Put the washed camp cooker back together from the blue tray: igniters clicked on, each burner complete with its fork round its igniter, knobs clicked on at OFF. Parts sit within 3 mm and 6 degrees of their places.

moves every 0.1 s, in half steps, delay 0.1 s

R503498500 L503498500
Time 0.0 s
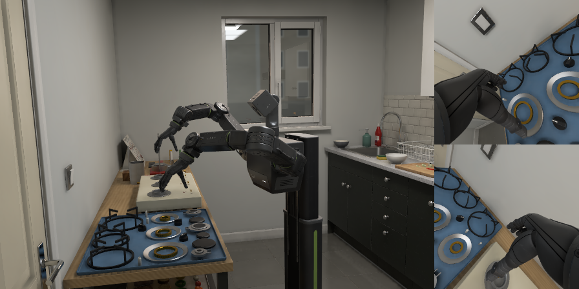C508 R439564708500600500406500466081t513490603i518589604m503590605r489590602l476588586e507522777 L458588613500600500594500534081t513510603i518411604m503410605r489410602l476412586e541539576

R503494500 L503494500
R503482500e497482497 L503482500e499484501
R503464500e497464497 L503464500e499466501
R503446500e497448497 L503446500e499450501
R504432499e499442496 L503432500e499442501
R504434499e499442496 L503434500e499444501
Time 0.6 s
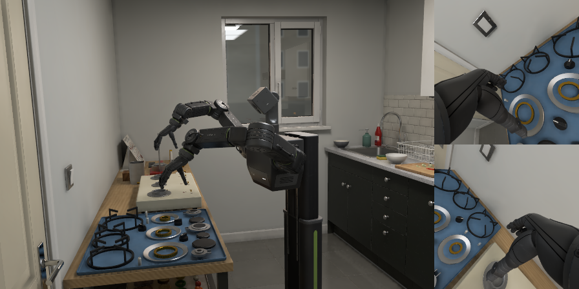C508 R439560708500600500406500466081t513490603i518589604m503590605r489590602l476588586e507518777 L458583613500600500594500534081t513510603i518411604m503410605r489410602l476412586e542534576

R503438500e499444496 L503438500e499446501
R503446500e497446497 L503446500e497448500
R503444500e497446497 L501444499e499446501
R503446500e497446497 L503446500e497448500
R503450500e496448498 L503452500e497450500
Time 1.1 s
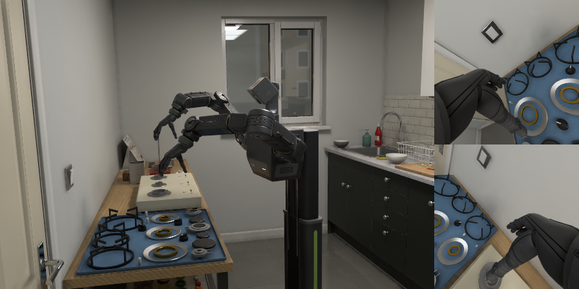C508 R439547708500600500406500466081t513490603i518589604m503590605r489590602l476588586e507506777 L458571613500600500594500534081t513510603i518411604m503410605r489410602l476412586e542523576

R503464500e494454500 L503464500e496458498
hold
hold
hold
hold
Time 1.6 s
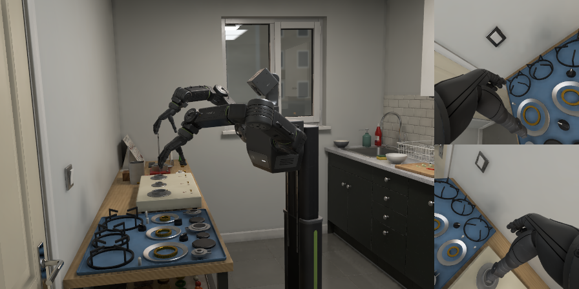C508 R439541708500600500406500466081t513490603i518589604m503590605r489590602l476588586e507498777 L458564613500600500594500534081t513510603i518411604m503410605r489410602l476412586e541515576

hold
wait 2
Rr500495501l500499500
Ri501500500m501500500r500472498l501485506
Ri502500500m502500500r501448478l504459500 L503500500
Rr502452460l506447479
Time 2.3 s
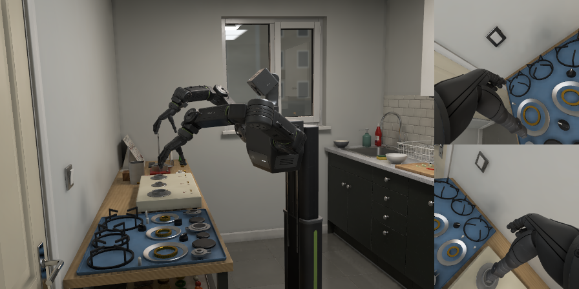C508 R439541708500600500406500466081t513490603i518589604m503590605r489582603l477584587e507498777 L458564613500600500594500534081t513510603i518411604m503410605r489410602l476412586e541515575

Rr501473457l504461462
Rr501492475l502484465
Rr501499492l500500483
Rr500500498l500501494
Rr500501497l500500497e493508501
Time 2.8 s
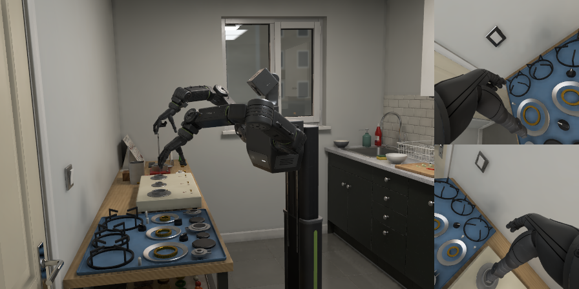C508 R439541708500600500406500466081t513489603i520589604m505590605r492533559l482532553e507498777 L458564613500600500594500534081t513510603i518411604m503410605r489410602l476412586e541515575

Re480528508
Rr500500498e467544515
Re461556518
Re462556515
Re467548509
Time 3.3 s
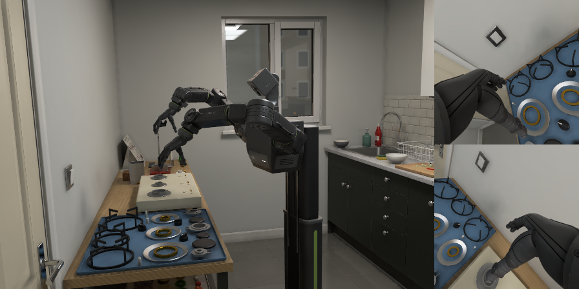C508 R439540708500600500406500466081t513489603i520589604m505590605r492534556l482532550e503504779 L458564613500600500594500534081t513510603i518411604m503410605r489410602l476412586e541515575

hold
hold
L504498499
hold
hold
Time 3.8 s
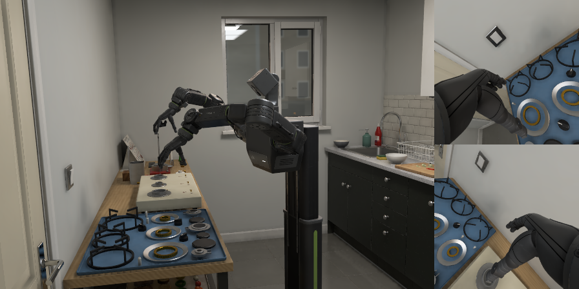C508 R439540708500600500406500466081t513489603i520589604m505590605r492534556l482532550e499510781 L458564613500600500594500534081t513510603i518411604m503410605r489410602l476412586e541515575

hold
R501498501
R498498510499504501500
R494496525496510501500
R489496546492516500500e515510522
R483498569489524500500e525514532
R478500590484530498500e533520540
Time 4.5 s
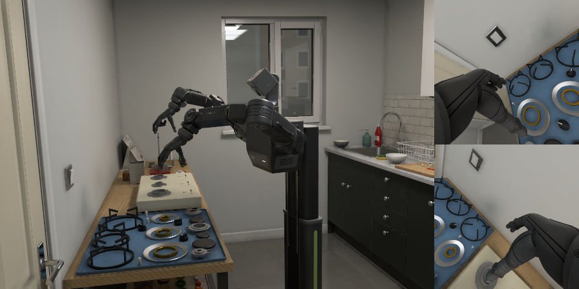C508 R438540713500600497404499472081t513489603i520589604m505590605r492534556l482532550e501511783 L458564613500600500594500534081t513510603i518411604m503410605r489410602l476412586e541515575

R477506606480538497500e540530547
R476514620475542497500e544540552
R478528627469546494500e546556556
R479544628463548491500e546568556
R481564618458546488500e539584552
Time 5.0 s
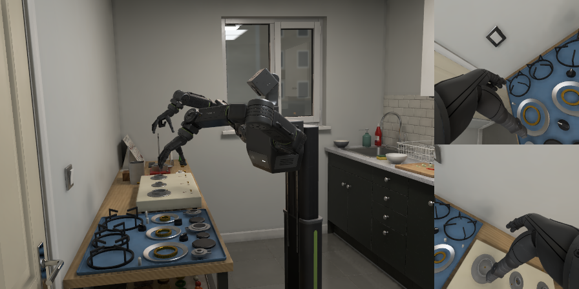C508 R432543735500598480400499499081t513489603i520589604m505590605r492534556l482532550e509518793 L458564613500600500594500534081t513510603i518411604m503410605r489410602l476412586e541515575

R484586599454544483500e527600543
R483606569451538481500e514612531
R481622529450532476500e497620517
R478632485451524475500e477626500
R477636442457514472500e459616481
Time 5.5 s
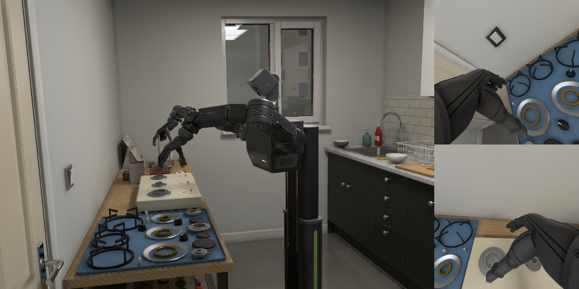C508 R428562750502585447405517524081t513489603i520589604m505590605r492534556l482532550e514540802 L458564613500600500594500534081t513510603i518411604m503410605r489410602l476412586e541515575

R479634401465504472500e441606462
R482626362475494474500e423594443
R488614334485486476500e411578427
R494598315495480480500e403558413
R503582306506476486500e399532403
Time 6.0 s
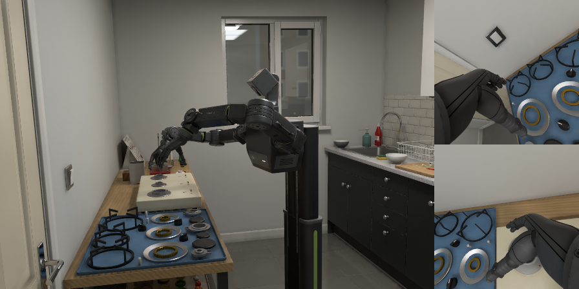C508 R423588727517570431410540518081t513489603i520589604m505590605r492534556l482532550e503561794 L458564613500600500594500534081t513510603i518411604m503410605r489410602l476412586e541515575

R511564306516472493500e399504398
R516548315523470500500e403480393
R518534333530470508500e410464389
R517522356535472513500e420444391
R512512383541474519500e433428395
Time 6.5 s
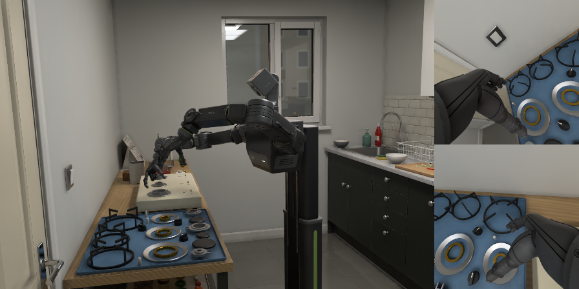C508 R426600690532577445409542505081t513489603i520589604m505590605r492534556l482532550e483562774 L458564613500600500594500534081t513510603i518411604m503410605r489410602l476412586e542515576

R505504410543478525500e444420398
R494496436543482528500e458414407 Le497502500
R485488459543486531500e469414413
R478480477540488533500e480414425
R472474491538492533500e490418435
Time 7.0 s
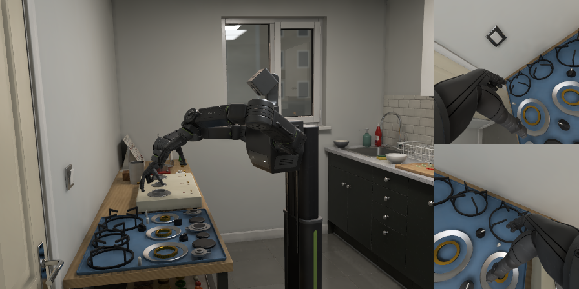C508 R425601674523594475403524502081t513489603i520589604m505590605r492534556l482532550e472547755 L458564613500600500594500534081t513510603i518411604m503410605r489410602l476412586e542515575

R470470501532494530500e495426443
R469468508528498526500e501436452
R473468509522498523500e502450462
R477474511518500519500e503464472
R486480508512500513500e502476479
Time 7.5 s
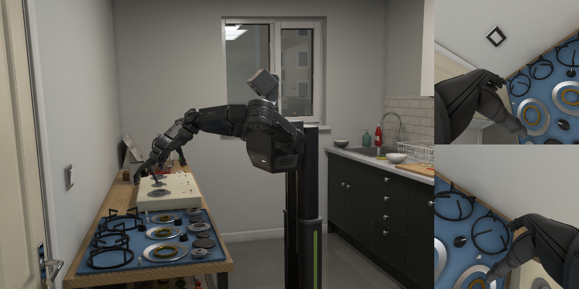C508 R418596675504600496400504501081t513489603i520589604m505590605r492534556l482532550e471532744 L458564613500600500594500534081t513510603i518411604m503410605r489410602l476412586e542515575

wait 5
R504498502
hold
hold
R504498502
hold
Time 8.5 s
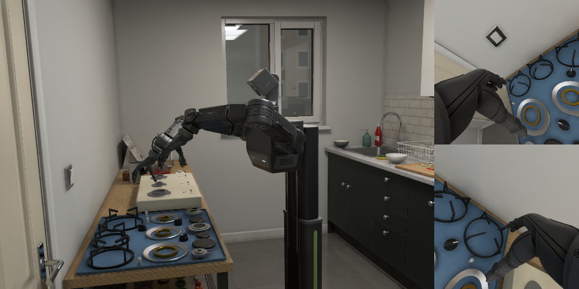C508 R416594676500600500400500502081t513489603i520589604m505590605r492534556l482532550e472528742 L458564613500600500594500534081t513510603i518411604m503410605r489410602l476412586e542515575

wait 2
Rt500504501i500493501m500496500 L516498488
Rt500510501i500487501m500490500 L532498475500502500500
Rt500511501i500486501m500488500 L556498452500504500500
Rt500513500i500488500m500488500 L576498432500508500500
Rt500512500i500489500m500488500 L594498416500510500500e606530440
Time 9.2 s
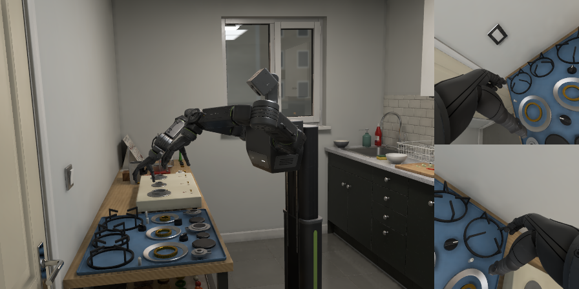C508 R416594676500600500400500502065t513499605i520576606m505579605r492534556l482532550e472528742 L463564608500600500595500533081t513510603i518411604m503410605r489410602l476412586e546516572

Rt500512500i500489500m500488500 L604500409500510500500e623538440
Rt500513500i500489500m500488500 L607500406500512500500e630548447
Rt500512500i500489500m500488500 L608500405500512500500e632558456
R501502501t500510500i500494500m500493500 L607502406499514499500
R501508501t500503500i500496500m500495500 L607504406500514497500
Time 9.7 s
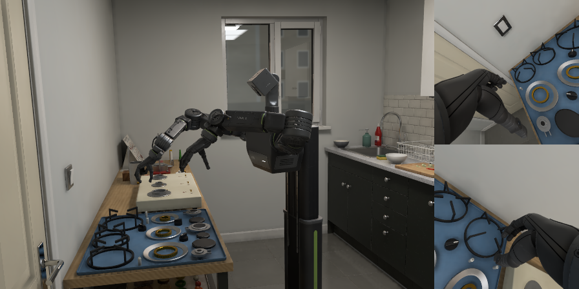C508 R416594676500600500400500502030t513517605i520559606m505561605r492534556l482532550e472528742 L483564589499600500597501525081t513510603i518411604m503410605r489410602l476412586e571525560

R501518501t500503500m500496500 L607512406500514497500
R503532503t500507499i500495499m500495499r500500499l501500499 L607518406501514499500
R503554503t500502500i500499500m500498500r500500499l501500500 L604530409499514499500
R503576503i500501500r501500500 L599544413499512499500
R500602503r500500501e488552476 L585558427499510499500
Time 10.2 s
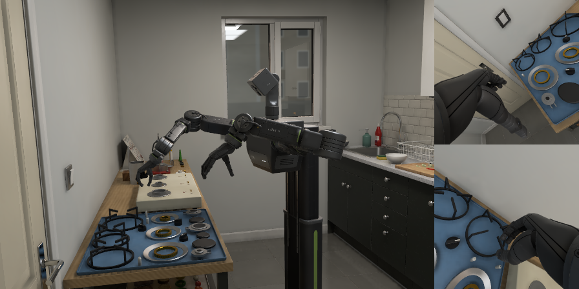C508 R416600676500600500400500502019t513524604i520555605m505556605r492534555l482532550e471531742 L505568570499600500599501515081t513510603i518411604m503410605r489410602l476412586e597542558

R500618503e489556471 L566566442499508499500
R500618503 L545566463499506499500
R501604504 L527558479499504499500e527530513
R503580503 L514544492500504500500e514522509
R501556504 L507530499
